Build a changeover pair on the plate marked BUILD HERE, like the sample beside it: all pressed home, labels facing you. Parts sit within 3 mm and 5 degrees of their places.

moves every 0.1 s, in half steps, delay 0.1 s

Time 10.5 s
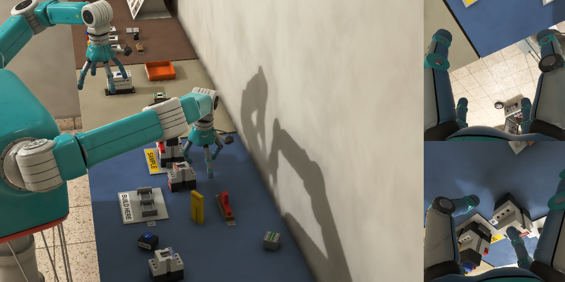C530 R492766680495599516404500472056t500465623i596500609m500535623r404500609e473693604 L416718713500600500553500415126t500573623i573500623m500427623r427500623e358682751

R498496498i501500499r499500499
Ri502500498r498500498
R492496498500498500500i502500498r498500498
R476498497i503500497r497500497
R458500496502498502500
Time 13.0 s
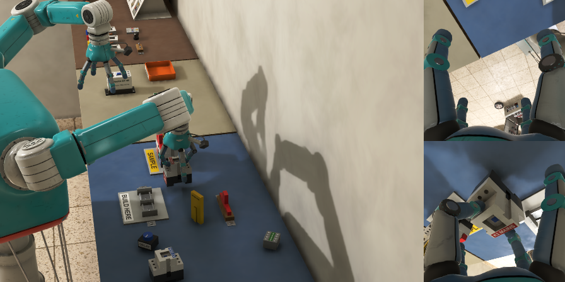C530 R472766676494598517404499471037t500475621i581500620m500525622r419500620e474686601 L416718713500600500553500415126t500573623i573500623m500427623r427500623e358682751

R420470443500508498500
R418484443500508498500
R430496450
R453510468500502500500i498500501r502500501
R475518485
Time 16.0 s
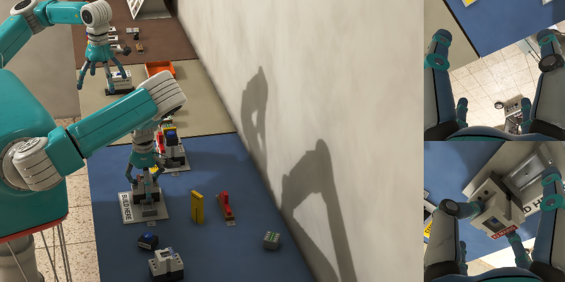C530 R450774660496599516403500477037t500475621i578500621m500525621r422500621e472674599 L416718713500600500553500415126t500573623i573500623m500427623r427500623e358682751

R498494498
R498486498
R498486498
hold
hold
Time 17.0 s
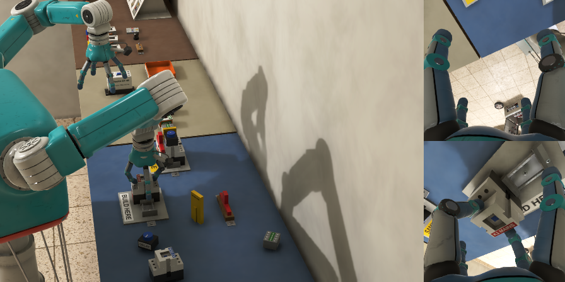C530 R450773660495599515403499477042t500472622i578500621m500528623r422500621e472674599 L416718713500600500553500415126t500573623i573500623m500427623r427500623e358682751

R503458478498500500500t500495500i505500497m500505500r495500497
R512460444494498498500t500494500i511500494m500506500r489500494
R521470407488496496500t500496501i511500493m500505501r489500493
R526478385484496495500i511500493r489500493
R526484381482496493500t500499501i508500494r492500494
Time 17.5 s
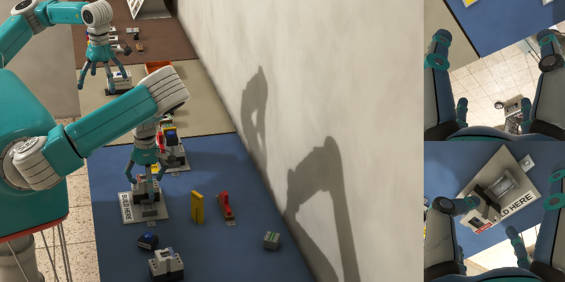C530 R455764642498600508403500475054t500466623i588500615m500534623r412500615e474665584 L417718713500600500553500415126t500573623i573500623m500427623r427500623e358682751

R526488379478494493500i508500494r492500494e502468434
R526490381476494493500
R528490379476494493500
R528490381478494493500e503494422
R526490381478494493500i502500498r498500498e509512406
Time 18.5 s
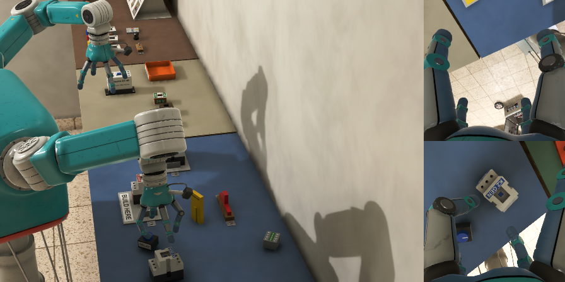C530 R470761581510596473406500466055t500466623i595500610m500534623r405500610e475666540 L417718713500600500553500415126t500573623i573500623m500427623r427500623e358682751

R505508476
hold
hold
hold
hold
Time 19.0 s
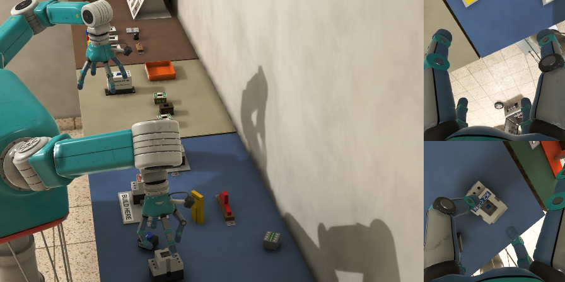C530 R471763576511595471406500466055t500466623i595500610m500534623r405500610e474669533 L416718713500600500553500415126t500573623i573500623m500427623r427500623e358682751

R498498500500498500500
R500498500
R500500500500500500500
hold
R498498500
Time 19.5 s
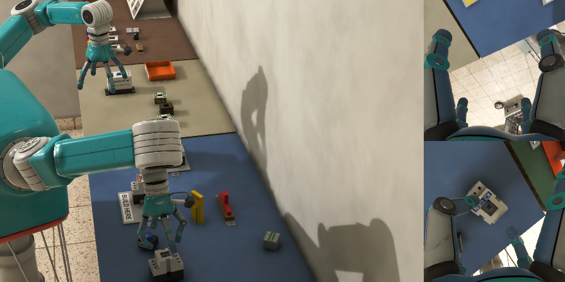C530 R471764576511595471406500465055t500466623i595500610m500534623r405500610e474669534 L416718713500600500553500415126t500573623i573500623m500427623r427500623e358682751

hold
R498500498
R500514498e508518500
R500530498e514530503
R502538498e514532513
R502538498500500500500t500504500m500496500
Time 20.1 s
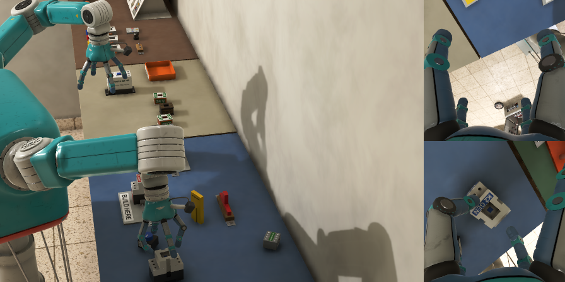C530 R471768576511595471406500465055t500466623i595500610m500534623r405500610e476673534 L417718713500600500553500415126t500573623i573500623m500427623r427500623e358682751

R500532498t500512500m500488500
R498524498t500505499i501500499m500495499r499500499
R498512498500500500500t500515495i499500500m500479492r501500500
Rt500524487i498500502m500466480r502500502
Rt500532480i496500503m500458469r504500503
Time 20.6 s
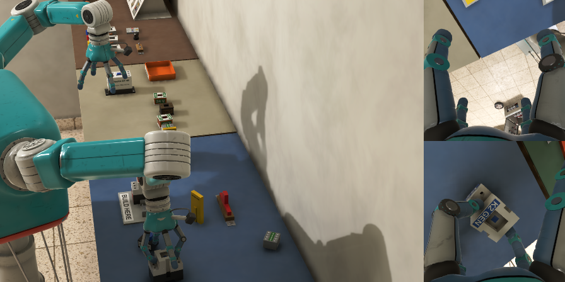C530 R471775576510595471406499465038t500474622i592500612m500526622r408500612e478678537 L417718713500600500553500415126t500573623i573500623m500427623r427500623e358682751

R500498500i495500504r505500504
Rt500531480i495500504m500459469r505500504
Rt500531481i494500504r506500504
Ri496500502r504500502
R498496500
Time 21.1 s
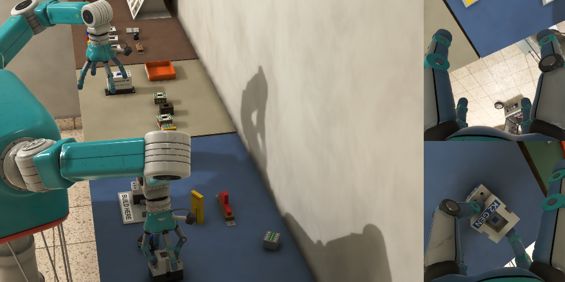C530 R471775576510595471406499465037t500475621i586500617m500525621r414500617e478678537 L417718713500600500553500415126t500573623i573500623m500427623r427500623e358682751

Ri497500502m500458469r503500502
Ri494500503r506500503
R498486500500498500500
R498468502500496502500
R496452510502482506500i496500502r504500502
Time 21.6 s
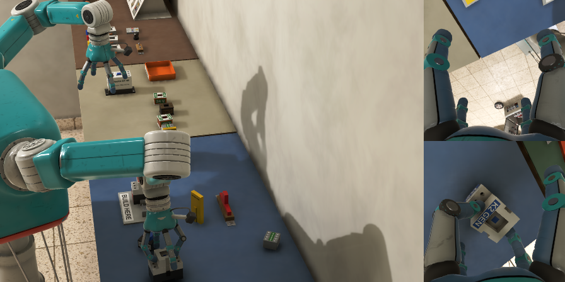C530 R471774576510595471407499464037t500475621i579500620m500525622r421500620e478677537 L417718713500600500553500415126t500573623i573500623m500427623r427500623e358682751

R491444524505458514500
R487446538507442520500
R486458551507434520500e497476514
R486470557509430518500e503484524
R486478557509428518500e505490528
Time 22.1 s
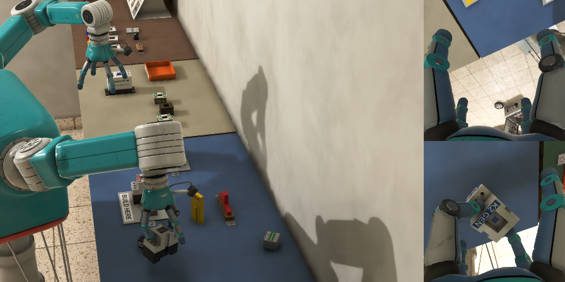C530 R468761587508598482439490421037t500475621i576500622m500525622r424500622e476670537 L417718713500600500553500415126t500573623i573500623m500427623r427500623e358682751

R484484555509428516500e507494528
R484488555510428514500e507498528
R484490555510428512500e507500528
R484492553510428510500e507502526
R486492553512428508500e507504526
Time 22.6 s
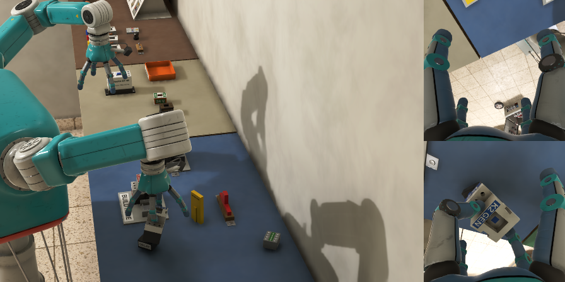C530 R464759603503600495504495400037t500475621i576500622m500525622r424500622e478669544 L417718713500600500553500415126t500573623i573500623m500427623r427500623e358682751

R486494553514426505500e507504524
R484492553514426503500e507506526
R484492553514428501500e507506526
R486492553514428499500e507508526
R486494553514426497500e507508528
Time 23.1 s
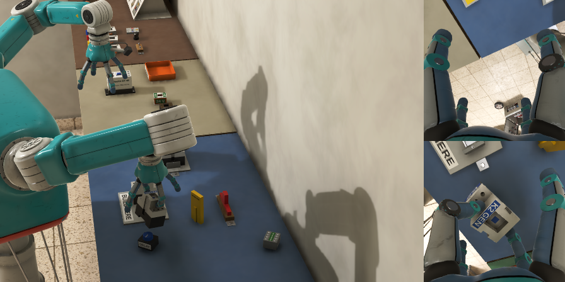C530 R460758618499600509567507426037t500475621i576500622m500525622r424500622e480671552 L417718713500600500553500415126t500573623i573500623m500427623r427500623e358682751

R486494555516428495500e505506530
R484494557516428493500
R482496559516428491500
R482498561518428489500
R484504561518432487500
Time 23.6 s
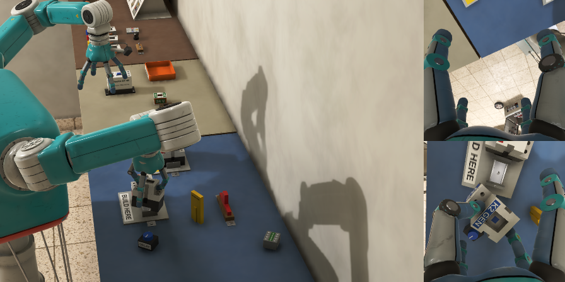C530 R456758635495597523599508487037t500475621i576500622m500525622r424500622e482674561 L417718713500600500553500415126t500573623i573500623m500427623r427500623e358682751

R482512559517436485500
R484522549514452490500e504520542
R491530530506478496500
R494526512502494498500
R498510502
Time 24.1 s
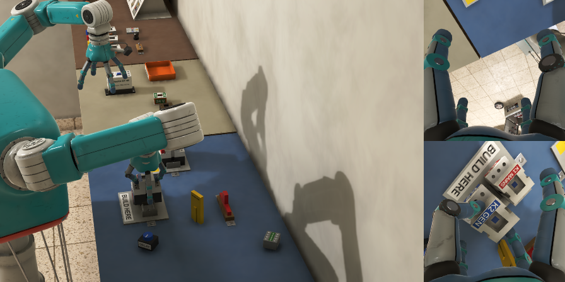C530 R453765646493595530598500522037t500475621i576500622m500525622r424500622e483679570 L417718713500600500553500415126t500573623i573500623m500427623r427500623e358682751

R498498500
hold
hold
R500498496502502502500
R502500496
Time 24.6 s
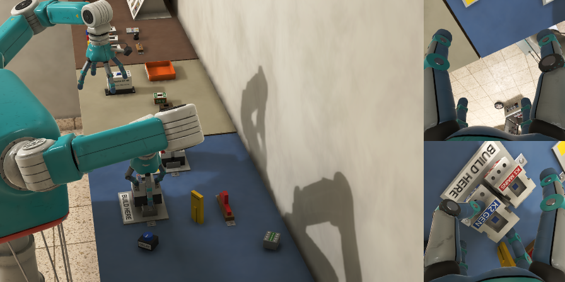C530 R453766646493595530598500522037t500475621i576500622m500525622r424500622e483680571 L417718713500600500553500415126t500573623i573500623m500427623r427500623e358682751

R502502496
R500504498502500500500
R498508498
R498510498
R498512498
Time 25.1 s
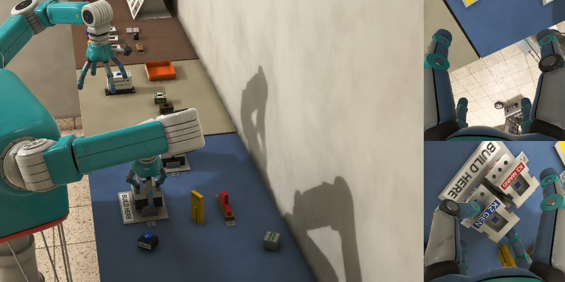C530 R454768646493595532598500521037t500475621i576500622m500525622r424500622e483682570 L417718713500600500553500415126t500573623i573500623m500427623r427500623e358682751

R498512500
R498512500
R498512498
R498510498
R498510498
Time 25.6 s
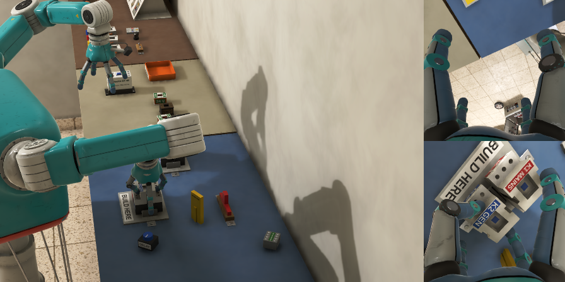C530 R454773646493595532598500521037t500475621i576500622m500525622r424500622e484686571 L417718713500600500553500415126t500573623i573500623m500427623r427500623e358682751

R498510498
R498516498
R498522498
R500526496
hold
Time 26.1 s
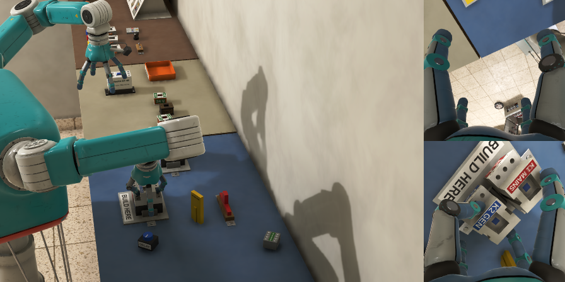C530 R454774646493594533598500521037t500476621i576500622m500526621r424500622e484687572 L416718713500600500553500415126t500573623i573500623m500427623r427500623e358682751

R498524498
hold
hold
R498514498
R498504498496500502500
R498496498
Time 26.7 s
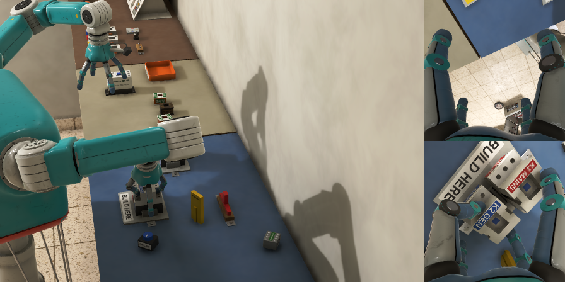C530 R454774646493594532598500521037t500476621i576500622m500526621r424500622e484687571 L416718713500600500553500415126t500573623i573500623m500427623r427500623e358682751

R498490498e496490506
R498490498
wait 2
R498494498t500524487m500466479
R498496498t500509497m500487496
Rt500499500m500501500
R498492498t500498500m500502500
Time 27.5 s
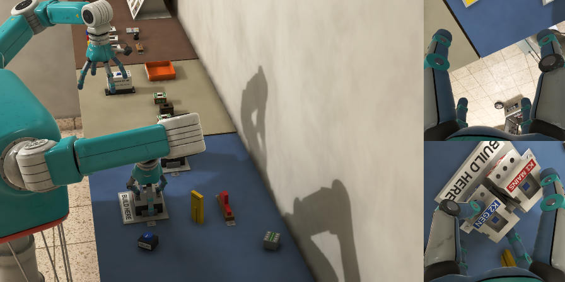C530 R454773646492595532598501521038t500475621i576500622m500526622r424500622e484686572 L417718713500600500553500415126t500573623i573500623m500427623r427500623e358682751

R502476498t500497500m500503500
R512458496498504500500t500497500m500503500
R536456489490524504500t500494500i510500495m500505500r490500495
R559464482482546511500t500495501i513500493m500505501r487500493
R569472479476562511500
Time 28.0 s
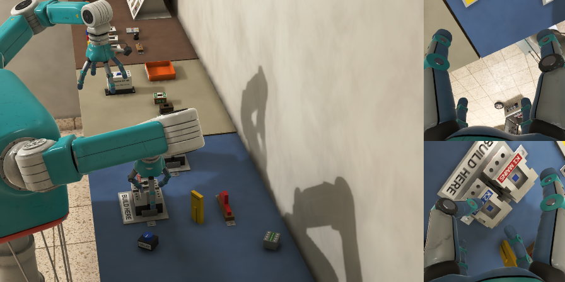C530 R457767645493595529599503514047t500470622i577500621m500530622r423500621e483681569 L416718713500600500553500415126t500573623i573500623m500427623r427500623e358682751

R567478480476570509500i508500495r492500495e494480500
R565482482476572507500i505500496r495500496e494480508
R565486480476572505500m500501500e494484512
R565490480478570501500i503500497r497500497
R565492482480562499500i504500497r496500497
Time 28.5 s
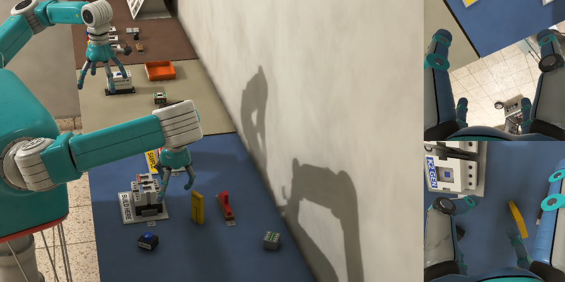C530 R478761638498600508583506445055t500466623i589500614m500534623r411500614e482676569 L416718713500600500553500415126t500573623i573500623m500427623r427500623e358682751

R553502484488542498500i503500498r497500498
R538510487494520498500i504500497r496500497
R520508491i503500497r497500497
R506500496i504500496r496500496
hold
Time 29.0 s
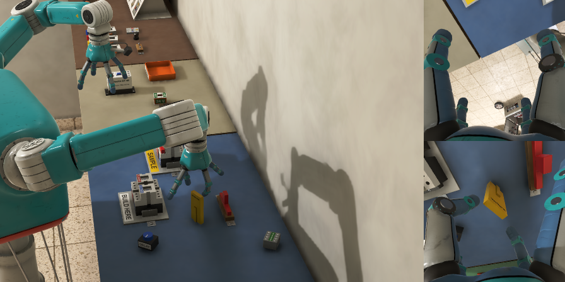C530 R489763635499600500565500424055t500466623i593500612m500534623r407500612e482677570 L417718713500600500553500415126t500573623i573500623m500427623r427500623e358682751

Ri504500496r498500498
R498500500
R498512500
R500524500
R500530500
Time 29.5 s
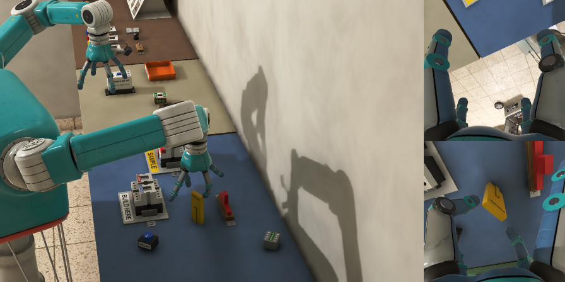C530 R489765635500600500566500425055t500466623i592500612m500534623r409500613e482678570 L416718713500600500553500415126t500573623i573500623m500427623r427500623e358682751

R498532500502500498500t500504500m500496500r494500495
R498526500t500512500m500488500
R498520500m500488500
Rt500503499m500494498
R498502498t500514494i502500498m500479490r501500501
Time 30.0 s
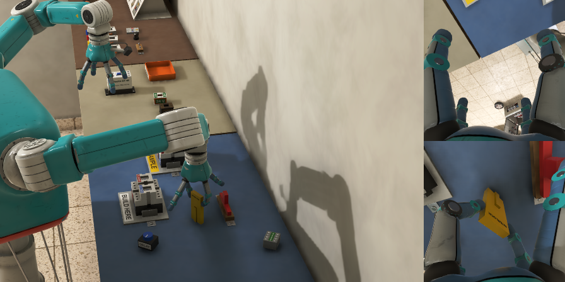C530 R490772636501600501566500425039t500474623i592500612m500527624r404500609e483683572 L416718713500600500553500415126t500573623i573500623m500427623r427500623e358682751

Rt500526485i500500499m500464476r504500503
Rt500533479i497500502m500458468r507500505
Ri496500503r506500505
Ri497500502r505500504
Ri499500501m500458469r506500504
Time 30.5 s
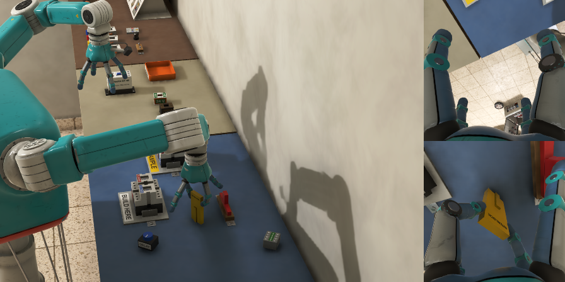C530 R489773635501600501566500425035t500476622i586500617m500525622r410500614e483683572 L417718713500600500553500415126t500573623i573500623m500427623r427500623e358682751

hold
R498492500i501500499r505500503
R498474500500498500500r506500503
R496452502500490500500
R482428509500470500500i497500501r506500503
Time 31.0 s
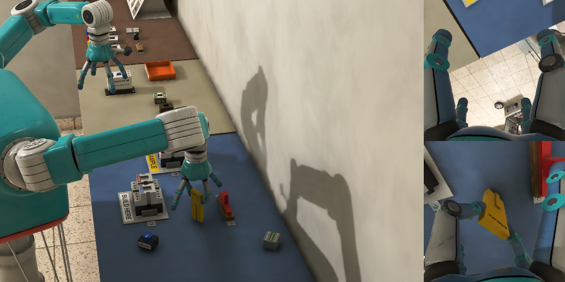C530 R489768636500600501568500427035t500476622i585500617m500525622r419500619e483680571 L417718713500600500553500415126t500573623i573500623m500427623r427500623e358682751

R463414515500450500500i496500502r506500503
R441420526500434500500i495500503e486460510
R423434535498426500500i494500503e485466527
R409452541498426502500e485478541
R404466545498426502500e484484551
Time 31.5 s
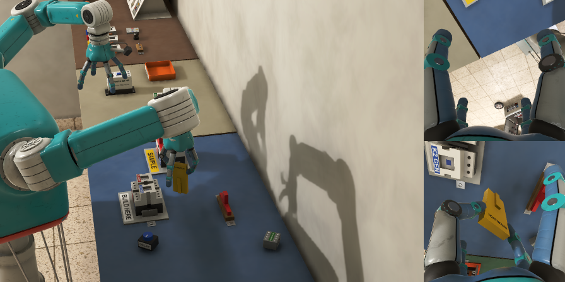C530 R475750642500600501596500472035t500476622i579500621m500525622r424500622e480672573 L416718713500600500553500415126t500573623i573500623m500427623r427500623e358682751

R402478546500430500500
R407488543500440500500
R433504532500464500500
R461516519
R482512507
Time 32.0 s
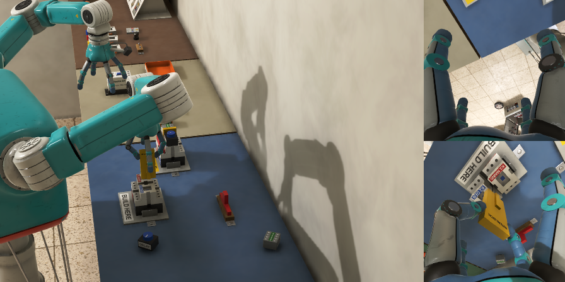C530 R453748653500600500598500522035t500476622i577500621m500525622r425500622e476670587 L416718713500600500553500415126t500573623i573500623m500427623r427500623e358682751

R494502500
R498498498500500502500
hold
hold
R500500498502500500500
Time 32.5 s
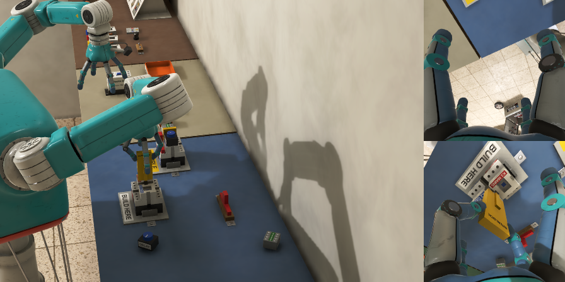C530 R452749653499600500598501522035t500476622i577500621m500525622r425500622e475671589 L417718713500600500553500415126t500573623i573500623m500427623r427500623e358682751

R500502496
R500504496
R500506498
R500508498
R498512498502500500500
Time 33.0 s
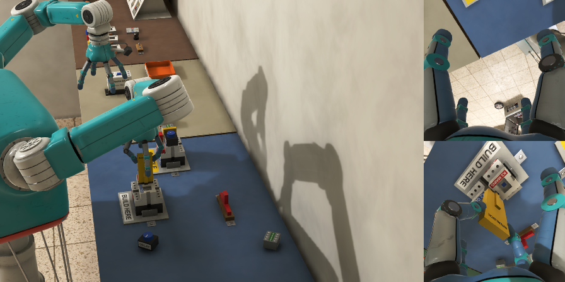C530 R452752653499600501598501522035t500476622i577500621m500525622r425500622e476673588 L417718713500600500553500415126t500573623i573500623m500427623r427500623e358682751

R498518500
R498524500
R498528498
R498532498e498510512
R498530500e498512512
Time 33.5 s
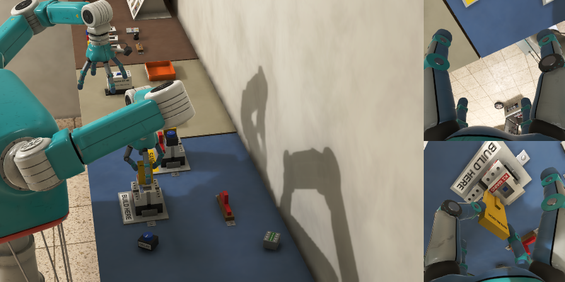C530 R452758653499600502598501522035t500476622i577500621m500525622r425500622e477676589 L417718713500600500553500415126t500573623i573500623m500427623r427500623e358682751

R500528500
R500522500
R498518498
R498514498
R498510500
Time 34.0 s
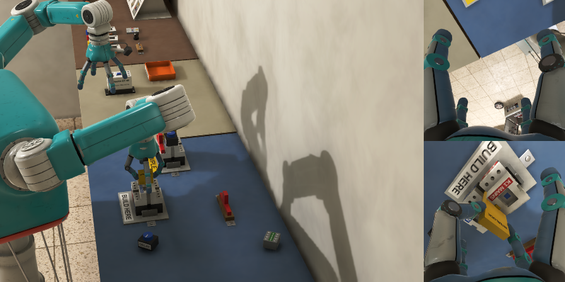C530 R452765653499600502598501522035t500476622i577500621m500525622r425500622e477679592 L417718713500600500553500415126t500573623i573500623m500427623r427500623e358682751

R498504500
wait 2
R498498500t500524487i499500500m500466480
Rt500509497m500487496
R498496500t500499500i501500500m500500501
R498494498t500498500i501500500m500502500
R498476498t500497500m500502500
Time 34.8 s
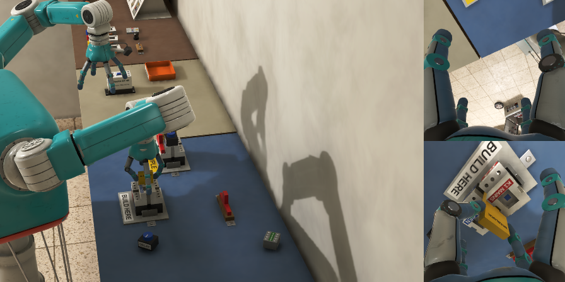C530 R452766653499600502598500522038t500475622i577500621m500527623r425500622e477680592 L416718713500600500553500415126t500573623i573500623m500427623r427500623e358682751

R504456496t500501499m500498499
R531446483502506498500t500499499m500501499
R561450466502510498500t500499500
R588472453502514500500t500502499m500502500
R600498444504518500500t500499501i509500495m500503501r490500495
